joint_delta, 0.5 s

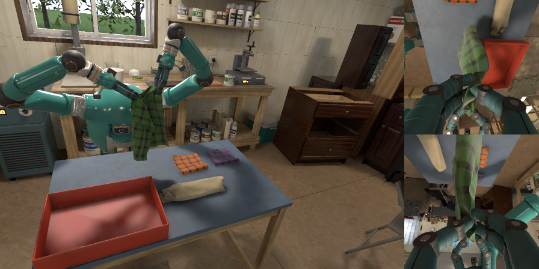R joints 140 70 -61 97 139 -65 -117, 444 15 385, -1 83 -56, -99 -7 -9, 0, tips 0 -6 143, 12 6 145, -12 7 145. L joints 157 67 -65 83 -55 109 68, 442 115 412, 16 -32 -93, 99 3 16, 0, tips 0 5 145, 12 -3 147, -12 -3 147. Torso joints 320. Base. Camera 1330 -113 689, -79 40 -46, 40 91 11

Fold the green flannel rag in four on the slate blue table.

R502550502544525541513500t500515491i500486493m500486494 L571412479415469575506500t500478487i500520489m500520489 B500500500
